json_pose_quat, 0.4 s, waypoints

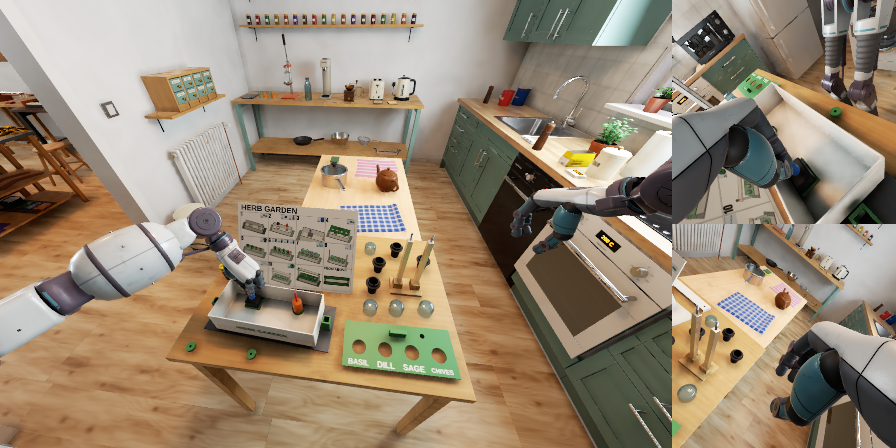R 596 -404 344, 0 0 -100, 98 18 0, 35, tips 21 30 153, 34 85 155, 9 86 154. L 529 330 91, 0 0 -100, 31 95 0, 0, tips 20 -49 153, 25 -63 155, 9 -54 87. Base. Camera 160 10 715, 75 9 -65, 12 -99 0
{"right": {"position": [0.596, -0.404, 0.344], "rotation": [0.001, 0.639, 0.769, 0.000], "gripper": 0.035, "thumb": [0.021, 0.030, 0.153], "index": [0.034, 0.085, 0.155], "middle": [0.009, 0.086, 0.154]}, "left": {"position": [0.529, 0.330, 0.091], "rotation": [0.001, 0.157, 0.988, 0.000], "gripper": 0.000, "thumb": [0.020, -0.049, 0.153], "index": [0.025, -0.063, 0.155], "middle": [0.009, -0.054, 0.087]}, "base": [0.000, 0.000, 0.000]}

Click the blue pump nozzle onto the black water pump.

{"right": {"position": [0.597, -0.404, 0.344]}, "left": {"position": [0.529, 0.330, 0.081], "thumb": [0.022, -0.059, 0.150], "index": [0.027, -0.052, 0.150]}}
